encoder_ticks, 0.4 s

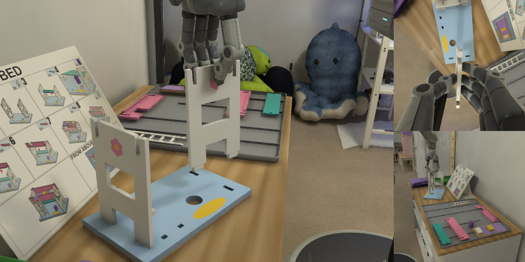R joints -45 33 -15 104 -3 52 53, 509 297 256, 0 0 -100, 75 -66 0, 3, tips 0 -16 175, 30 10 178, 0 10 178, -30 11 178. Torso joints 836. Base. Camera 415 998 429, 16 -91 -39, -98 -18 1
1532,2422,1880,3232,2018,2640,2648,3,0,-16,175,30,10,178,0,10,178,-30,11,178,836,0,0,2048

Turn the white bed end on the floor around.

1625,2417,1993,3244,1954,2601,2285,0,0,-4,171,30,4,175,0,4,175,-30,5,176,836,0,0,2048
